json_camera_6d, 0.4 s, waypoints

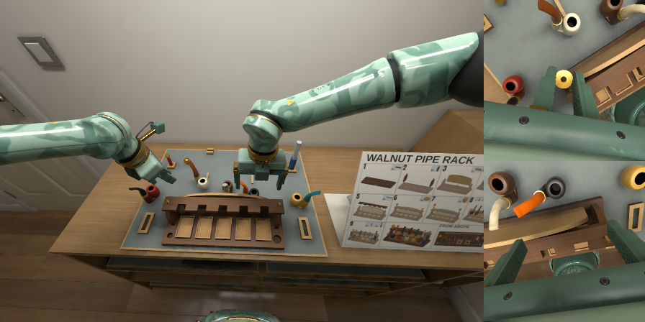R 47 67 503, 0 68 73, 100 2 -2, 105. L -215 46 521, 25 46 85, 68 54 -49, 21. Base. Camera 580, 0 -68 -73
{"right": {"position": [0.047, 0.067, 0.503], "rotation": [0.027, -0.733, 0.680, 1.000, 0.020, -0.019], "gripper": 0.105}, "left": {"position": [-0.215, 0.046, 0.521], "rotation": [0.687, -0.705, 0.177, 0.683, 0.543, -0.489], "gripper": 0.021}, "base": [0.000, 0.000, 0.000]}

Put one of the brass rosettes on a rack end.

{"right": {"position": [0.047, 0.068, 0.503], "rotation": [0.027, -0.732, 0.680, 1.000, 0.020, -0.019], "gripper": 0.105}, "left": {"position": [-0.214, 0.095, 0.492], "rotation": [0.688, -0.703, 0.182, 0.682, 0.539, -0.494], "gripper": 0.012}, "base": [0.000, 0.000, 0.000]}
